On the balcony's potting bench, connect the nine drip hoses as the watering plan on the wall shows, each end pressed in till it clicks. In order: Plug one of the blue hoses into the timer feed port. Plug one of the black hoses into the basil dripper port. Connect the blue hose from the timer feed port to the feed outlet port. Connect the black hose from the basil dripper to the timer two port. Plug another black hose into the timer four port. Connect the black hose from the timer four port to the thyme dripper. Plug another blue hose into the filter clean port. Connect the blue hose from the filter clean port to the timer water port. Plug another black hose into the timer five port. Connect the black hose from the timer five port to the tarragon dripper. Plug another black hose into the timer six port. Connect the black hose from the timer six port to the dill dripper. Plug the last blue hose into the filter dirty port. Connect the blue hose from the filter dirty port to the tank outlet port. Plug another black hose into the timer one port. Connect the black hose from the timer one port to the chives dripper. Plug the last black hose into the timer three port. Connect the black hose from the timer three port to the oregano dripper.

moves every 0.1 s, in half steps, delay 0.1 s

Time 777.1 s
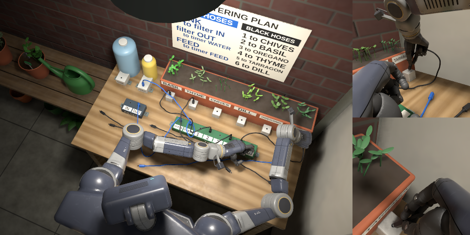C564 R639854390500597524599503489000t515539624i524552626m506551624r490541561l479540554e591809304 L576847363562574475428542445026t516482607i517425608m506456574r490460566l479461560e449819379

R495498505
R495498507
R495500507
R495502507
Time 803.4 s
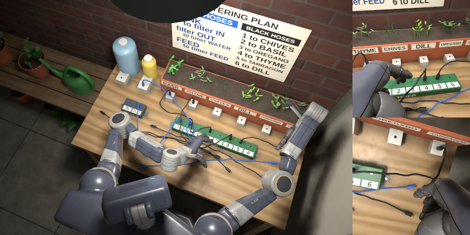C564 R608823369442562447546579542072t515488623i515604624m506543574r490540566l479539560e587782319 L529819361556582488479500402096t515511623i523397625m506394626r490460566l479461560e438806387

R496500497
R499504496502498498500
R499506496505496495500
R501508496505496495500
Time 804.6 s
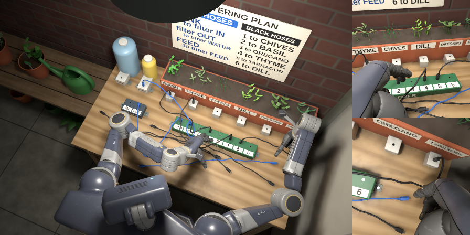C564 R609830367457578454549563560072t515488623i515604624m506543574r490540566l479539560e595790304 L529819361556582488479500402096t515512623i524394624m506393625r490460566l479461560e438806387

R477504488524492491500e514524448
R472498488523490493500
R466494487525490494500
R462490486528492492500
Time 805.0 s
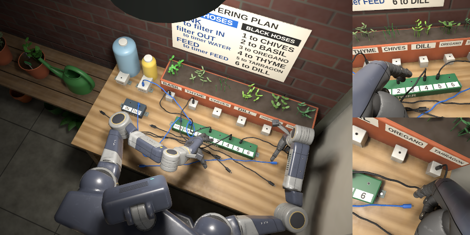C564 R604831365464587466548548574072t515488623i515604624m506543574r490540566l479539560e598796291 L529819361556582488479500402096t515512623i524394624m506393625r490460566l479461560e438806387

R456486481525494494500e501526443
R452484481525492496500e498522445
R450482480525492496500e496524449
R450480480525492496500e493524452
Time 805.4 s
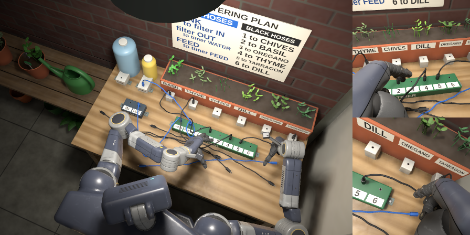C564 R595829362470594483545530584072t515488623i515604624m506543574r490540566l479539560e599803278 L529819361556582488479500402096t515512623i524394624m506393625r490460566l479461560e438806387

R451478478523494495500e491522456
R453478479523494495500e490518460
R454478481521494497500
R458480481516494498500
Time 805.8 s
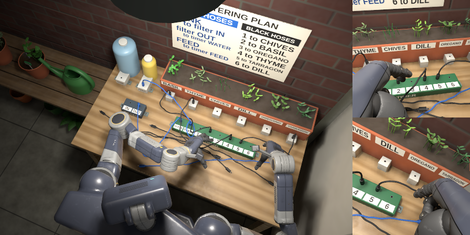C564 R585824358474597499541512590072t515488623i515604624m506543574r490540566l479539560e597808267 L529819361556582488479500402096t515512623i524394624m506393625r490460566l479461560e438806387

R464484484514496498500
R470488487512496498500e491510478
R475490490509496497500e495504483
R483492491504498499500e497502491
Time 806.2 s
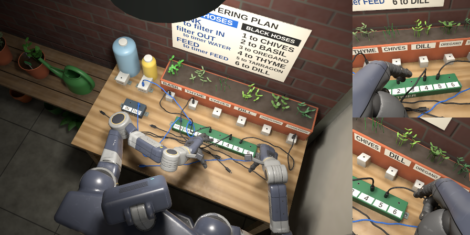C564 R578821356476597508538501592072t515488623i515604624m506543574r490540566l479539560e595811261 L529819361556582488479500402096t515512623i524394624m506393625r490460566l479461560e438806387

Re500500498
R496498499
hold
hold
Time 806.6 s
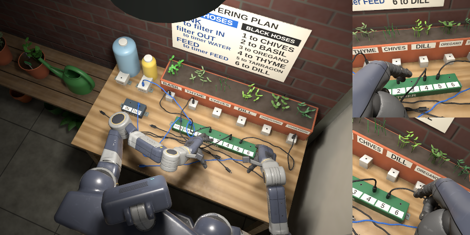C564 R577820355476597510538500593072t515488623i515604624m506543574r490540566l479539560e594812260 L529819361556582488479500402096t515512623i524394624m506393625r490460566l479461560e438806387

hold
hold
hold
R498498500
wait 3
Re493528519
Re484556540
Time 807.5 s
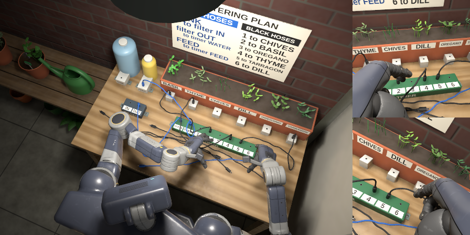C564 R577820355476597509538500593072t515488623i515604624m506543574r490540566l479539560e594814262 L529819361556582488479500402096t515512623i524394624m506393625r490460566l479461560e438806387

Re476566551
Re473560555
Re471556556
Re469550558
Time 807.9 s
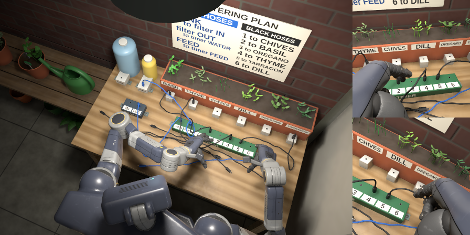C564 R577820355476597510538500593072t515488623i515604624m506543574r490540566l479539560e590825270 L529819361556582488479500402096t515512623i524394624m506393625r490460566l479461560e438806387

Re467544556
Re468536554
hold
hold
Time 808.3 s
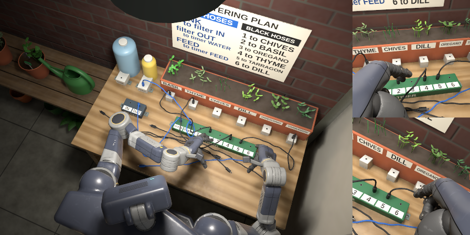C564 R577820355476597510538500593072t515488623i515604624m506543574r490540566l479539560e581835283 L529819361556582488479500402096t515512623i524394624m506393625r490460566l479461560e438806387

hold
B500500498
B500500488
B500500471
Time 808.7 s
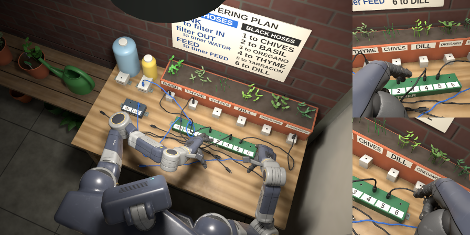C564 R577820355476597509538500592072t515488623i515604624m506543574r490540566l479539560e582835282 L529819361556582488479500402096t515512623i524394624m506393625r490460566l479461560e439806387

B501499455
B501499444
B501499441
B501499445
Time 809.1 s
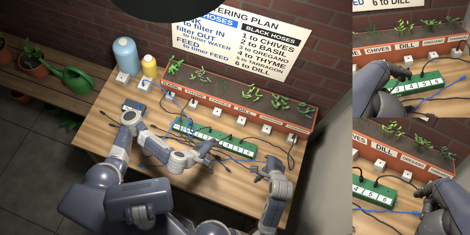C564 R588820338478597513551500586072t515488623i515604624m506543574r490540566l479539560e581835263 L541819351554582479464500407096t515512623i524394624m506393625r490460566l479461560e458806391

B501499456
B500500473
B500500490
hold
